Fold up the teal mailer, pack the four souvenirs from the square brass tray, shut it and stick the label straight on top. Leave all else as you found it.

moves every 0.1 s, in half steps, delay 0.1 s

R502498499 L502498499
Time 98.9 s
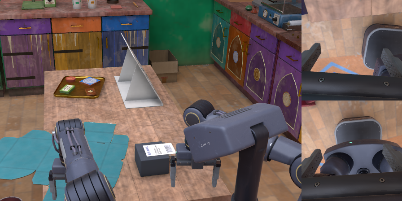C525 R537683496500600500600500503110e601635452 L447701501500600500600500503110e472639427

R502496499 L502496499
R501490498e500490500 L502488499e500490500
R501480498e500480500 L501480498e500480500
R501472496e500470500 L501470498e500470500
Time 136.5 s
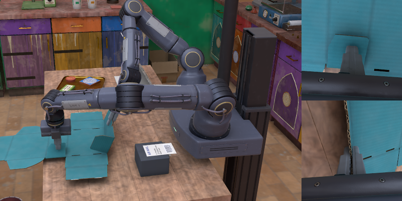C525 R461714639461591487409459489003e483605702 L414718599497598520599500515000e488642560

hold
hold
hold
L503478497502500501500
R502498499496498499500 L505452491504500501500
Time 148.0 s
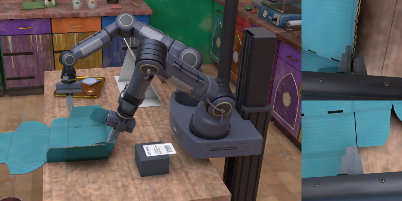C525 R415710664503597476401500485000e476623714 L464716608458591501590541517003e505605557

Re501474459
R502498499e499478458
Re499478456
Re500482454
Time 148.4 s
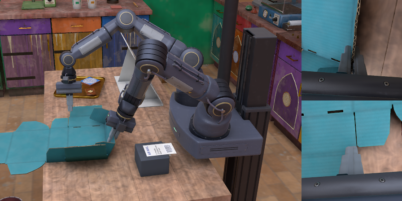C525 R415710664503597476401500486000e477616705 L464716608458591501590541517003e505605557

R502498501e502484455
Re501492467
hold
hold
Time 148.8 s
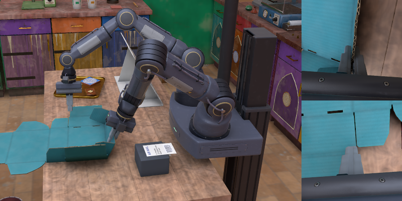C525 R415710664503597476401500486000e478612697 L464717608458591501590541517003e505605557

R502498501
hold
R499500502498500499500
R479506509488500497500
R455516519474500495500 L504498501
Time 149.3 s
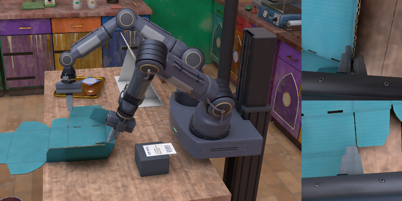C525 R415710664504597475401500486000e478613697 L464716608458591501590541517003e505605557

R448534523470500496500 L502498501504500499500
R456550517474500497500 L502498501
R477556502484500500500 L502498499
R494556490494500500500
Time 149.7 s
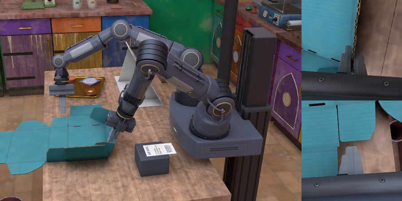C525 R405717668507591458401501485000e471630703 L464716608458591503590541517003e506605557

R505534481
R507512473
R505486474
R504470478
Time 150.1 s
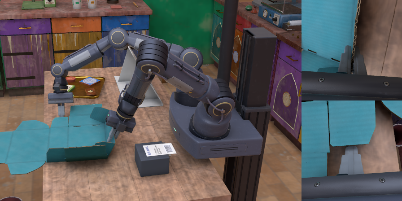C525 R405725664507589455401500485000e469636702 L464716608458591503590541517003e506605557

R506454477
R509446467
R511442453
R512444439504498501500
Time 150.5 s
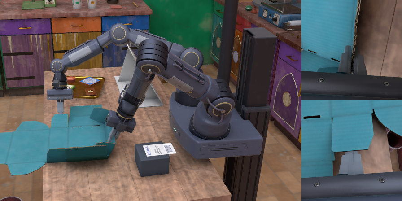C525 R405718660506589456401500486000e471630700 L465716608459591502590540518003e506605557

R517462424510500501500
R517488413516500502500
R517520415524500502500
R513542429530500504500
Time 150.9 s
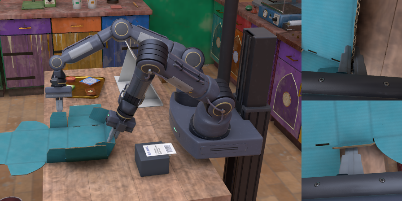C525 R407709644506592462401500485000e472623690 L464716608458591502590541518003e506605557

R509544453528500505500
R505536472520500503500
R503520488510500503500
hold
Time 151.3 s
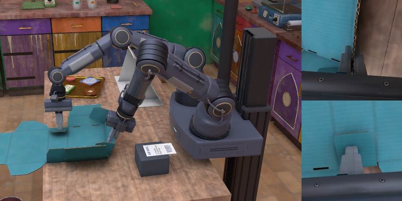C525 R409718633503598480401500485000e472627675 L464716608458591502590541518003e506605557

R502500501
hold
hold
hold
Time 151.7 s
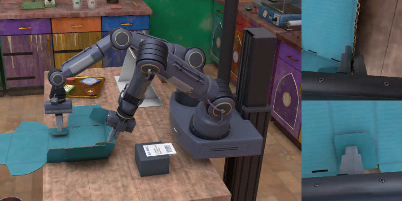C525 R409719633503598482401500485000e472627673 L464716608458591502590541518003e505605557

hold
L503500505
hold
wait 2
R503478505
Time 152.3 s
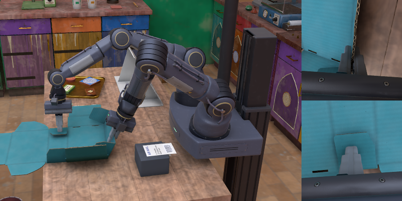C525 R409719633503598482401500485000e472627674 L464716608458591501589541518003e505605557

R501452513498500499500 L503500503502502501500
R500418523
R505404535498500499500
R523426562498500499500
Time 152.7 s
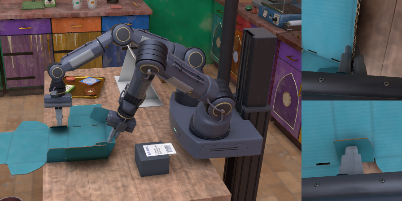C525 R409710635503598481401500485000e474622676 L465716609458591502589541517003e505605557

R544460591498500499500
R554484606498500499500e536436572
R557492611498500499500e539444571 L502500501
R558500609
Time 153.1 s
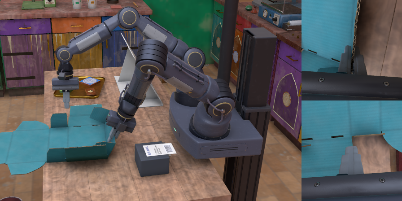C525 R416699652503598479401500485000e481607689 L465716609458591502589541517003e505605557

R556508608
R555524604
R551540603
R549550600
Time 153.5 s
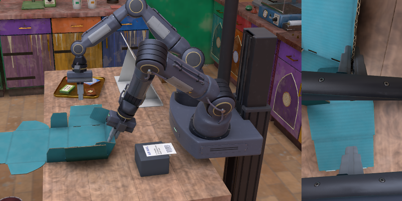C525 R426700672503598478401500485000e489599704 L465716609458591502589541517003e505605557

R545552595
R536558568
R526564542500500500500
R513562514
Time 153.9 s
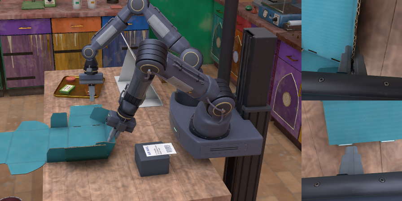C525 R437713694503598478401500485000e491601715 L465716609458591502589541517003e505605557

R505554495500500500500
R503528482
R506504477
R506476479
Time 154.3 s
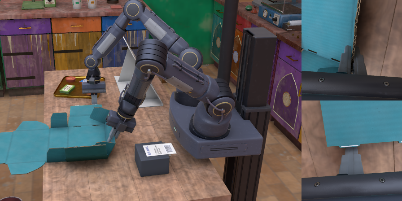C525 R439724695503598478401500485000e487607716 L465716609458591502589541517003e505605557

R505458483
R503444480
R505432472
R509426461e530458475
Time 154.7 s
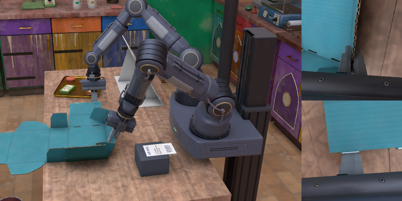C525 R439717691503598478401500485000e490602714 L465716608458591502589541517003e505605557

R510418447
R513418429
R515424415
R517436399498500499500
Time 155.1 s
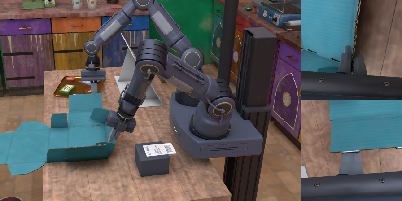C525 R441700681503598478401500485000e497592708 L465716608458591501589541517003e505605557

R520450387
R522474382496500499500
R520494379492500498500
R520518381490500497500
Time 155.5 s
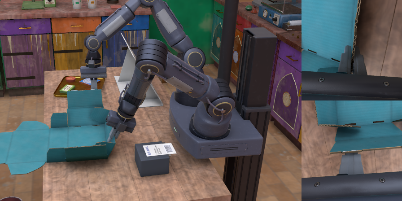C525 R444690658503597477401500485000e500588700 L465716609458591502589541518003e505605557

R518536389490500499500
R516542409492500500500
R513534437494500500500
R505502481498500499500 L503500505499502498500
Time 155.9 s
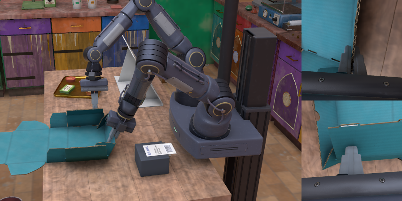C525 R447696635504596472401500485000e494592690 L465716608458591502589541518003e505605557

R498468522502500501500 L502502507497502497500
R492438552508500502500 L502504507495502497500
R487428563512500503540e538468519 L503506505493502496500
R463438558512500501540e516486509 L503508503493502496500
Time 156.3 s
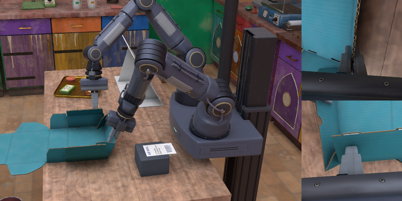C525 R447692637504596473401500486000e497590691 L464717609458591499590541516003e504605559

R436460547508500500540e486510498 L501508502495500497500
R411486532506500500540 L499506502496500491500
R400508518504500501540 L498502499498500483500
R402530509506502502540 L497500497503500474500
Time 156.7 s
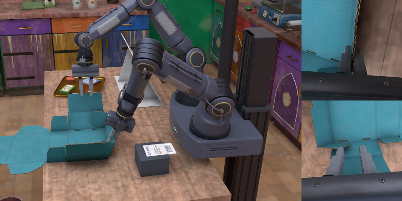C525 R434683647503598480401501486035e495590691 L464718609461592495591539514003e502606562

R410546505510504503540 L495500497505500466500
R422564496518508503529 L495502497506500464500
R436576493524510504500 L494504498506500464500
R451570489522508504500 L496508499505500468500
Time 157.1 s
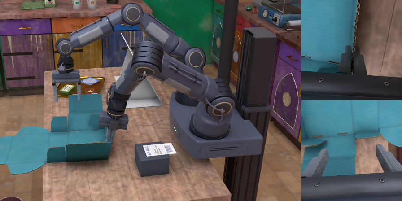C525 R415692648503599487401501489092e482606683 L463718609482598497597519514003e502609559

R463554492517508505500 L498510499505500474500
R478528496 L502510499502500484500
R494508498504502501500 L504510499502500494500
hold
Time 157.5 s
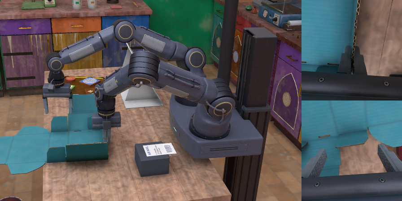C525 R406704646500600499400500494092e475619673 L461718609499600500599501515003e499614556

hold
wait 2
R501498502
hold
R501498502
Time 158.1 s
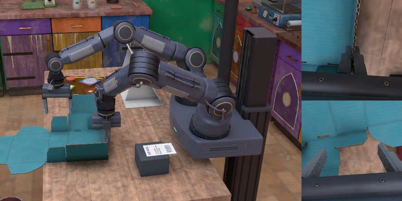C525 R406704646500600500400500494092e475619673 L461718609499600500599501515003e499614556

hold
hold
R502516501 L504514499
R502534501
R502552501
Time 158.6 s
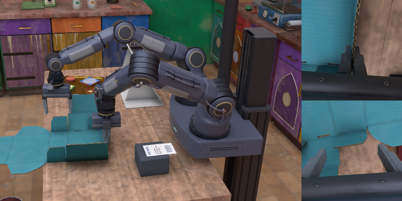C525 R406705647500600500400500494092e475620673 L461718609499600500599501515003e499614556

R502562501 L504516499
R502556501
R502544501500500500470
R502522501
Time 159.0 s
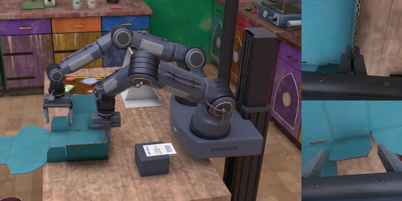C525 R406717647500600500400500494092e473626672 L461718609499600500599501515003e499614556

hold
hold
hold
hold
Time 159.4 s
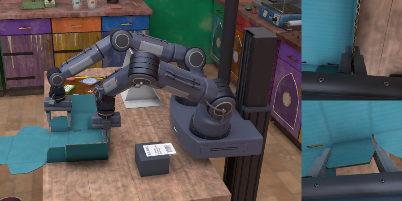C525 R406720647500600500400500494068e472628672 L461718609499600500599501515003e499614556

R500498500499498502500
R502496501498498508500
R504494501497500518500
R510490503497500528500
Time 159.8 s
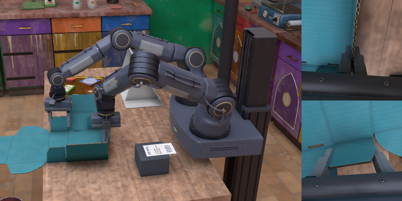C525 R406720646498600499400498494064e473626672 L461718609499600500599501515003e499614556

R514488504496498538500
R518488503494498544500
R520488501494500546500
R522492502492500545500
